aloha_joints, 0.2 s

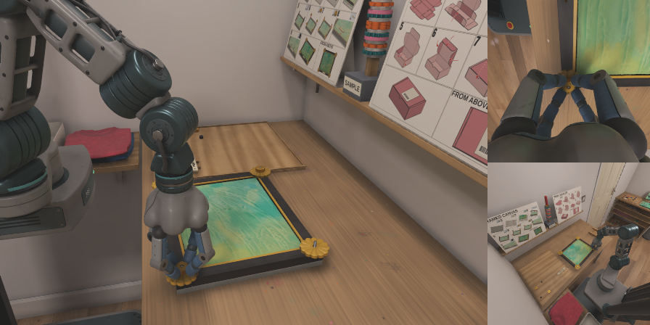R joints 80 -55 13 128 0 39 17, 363 -295 58, 0 0 -100, 73 -68 0, 20, tips 0 -19 156, 19 0 157, 0 20 157, -20 0 157. Torso joints 560. Base. Camera 341 -844 520, 21 87 -44, 97 -23 1
[1.400, -0.955, 0.230, 2.226, 0.004, 0.684, 0.302, 0.12, 0.000, -0.019, 0.156, 0.019, 0.000, 0.157, 0.000, 0.020, 0.157, -0.020, 0.000, 0.157, 0.560, 0.000, 0.000, 0.000]

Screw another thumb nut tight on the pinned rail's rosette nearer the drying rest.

[1.399, -0.954, 0.231, 2.226, 0.004, 0.685, 0.815, 0.03, 0.000, -0.005, 0.149, -0.005, 0.000, 0.144, 0.000, -0.002, 0.145, 0.005, 0.000, 0.144, 0.561, 0.000, 0.000, 0.000]
